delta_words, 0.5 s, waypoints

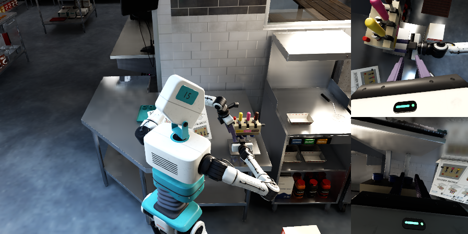R 369 1297 1641, -5 20 98, -100 1 -5, 36. L 308 1161 1508, 35 93 13, 34 0 -94, 40. Base. Camera 1397, -2 56 83, 100 4 0

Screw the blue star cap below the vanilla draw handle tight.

R right 1 up 1 cw 39 close 1 L right 0 tipaway 0 B500500500
